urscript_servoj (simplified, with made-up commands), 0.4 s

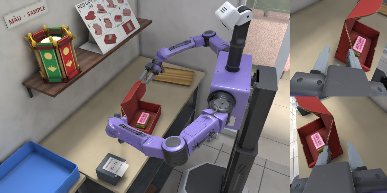R joints 84 64 85 105 -44 -37 -42, 559 -139 1000, 34 77 -53, 91 -41 -1, 42. L joints 92 69 75 94 -19 -52 -62, 569 233 998, 30 -79 -53, -93 -36 1, 42. Torso joints 777. Base. Camera 76 1105 1947, 28 -72 -63, -94 -34 -3
right: servoj([1.4580, 1.1197, 1.4778, 1.8270, -0.7608, -0.6487, -0.7288])
right: rq_move(142)
left: servoj([1.6030, 1.2075, 1.3005, 1.6410, -0.3277, -0.9044, -1.0848])
left: rq_move(141)
set_torso([0.777])
set_base([0.000, 0.000, 0.0000])

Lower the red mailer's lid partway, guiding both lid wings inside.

right: servoj([1.1996, 1.0415, 1.7188, 1.6125, -0.4214, -0.8695, -1.1677])
left: servoj([1.4378, 1.0863, 1.4043, 1.3766, -0.0007, -1.1759, -1.3921])
set_base([0.000, 0.000, -0.0006])
